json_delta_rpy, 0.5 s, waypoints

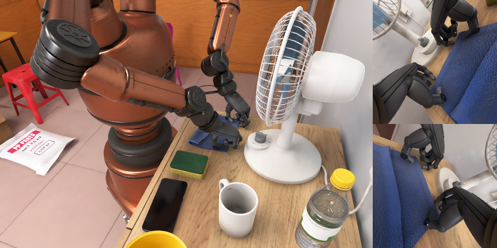R 457 -229 -1, 1 -1 -100, 92 38 0, 12, tips 14 22 90, 14 57 91, 6 36 62, -8 33 55. L 468 -112 0, 1 0 -100, -91 42 -1, 12, tips 15 -22 90, 14 -57 91, 6 -37 63, -8 -34 55. Camera 548 -778 543, -28 72 -63, 95 32 -6

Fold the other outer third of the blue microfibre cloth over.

{"right": {"position": {"x": -0.3, "y": 0.1, "z": -1.5}, "grip": 0.06, "thumb": {"thumb_x": 1.0, "thumb_y": 4.0, "thumb_z": 1.1}, "index": {"index_x": 0.7, "index_y": -6.7, "index_z": 1.1}, "middle": {"middle_x": 0.0, "middle_y": 0.0, "middle_z": 0.1}, "ring": {"ring_x": 0.0, "ring_y": 0.0, "ring_z": 0.1}}, "left": {"position": {"x": 0.1, "y": 0.5, "z": -1.4}, "grip": 0.05, "thumb": {"thumb_x": -0.1, "thumb_y": -5.0, "thumb_z": -0.1}, "index": {"index_x": 0.7, "index_y": 8.4, "index_z": 0.1}, "middle": {"middle_x": 0.0, "middle_y": 0.0, "middle_z": 0.1}, "ring": {"ring_x": 0.0, "ring_y": 0.0, "ring_z": 0.1}}}
